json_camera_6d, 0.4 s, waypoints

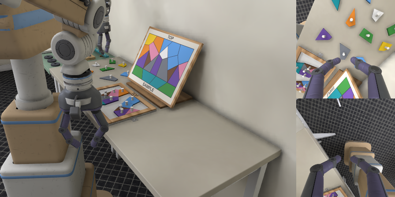R -150 104 611, -2 89 46, -100 2 -8, 23, tips 0 -20 146, 0 20 146. L -223 -246 1315, -2 89 45, 33 -42 84, 25, tips 0 21 146, 0 -21 146. Base. Camera 528, 2 -89 -45
{"right": {"position": [-0.150, 0.104, 0.611], "rotation": [0.077, 0.456, -0.887, -0.997, 0.020, -0.076], "gripper": 0.023, "thumb": [0.000, -0.020, 0.146], "index": [0.000, 0.020, 0.146]}, "left": {"position": [-0.223, -0.246, 1.315], "rotation": [-0.942, -0.168, 0.290, 0.334, -0.418, 0.845], "gripper": 0.025, "thumb": [0.000, 0.021, 0.146], "index": [0.000, -0.021, 0.146]}, "base": [0.000, 0.000, 0.000]}

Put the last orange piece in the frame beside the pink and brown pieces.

{"right": {"position": [-0.150, 0.104, 0.611], "rotation": [0.077, 0.455, -0.887, -0.997, 0.020, -0.076], "gripper": 0.023, "thumb": [0.000, -0.020, 0.146], "index": [0.000, 0.020, 0.146]}, "left": {"position": [-0.322, -0.232, 1.394], "rotation": [-0.824, -0.267, 0.499, 0.566, -0.361, 0.742], "gripper": 0.025, "thumb": [0.000, 0.021, 0.146], "index": [0.000, -0.021, 0.147]}, "base": [0.000, 0.000, 0.000]}
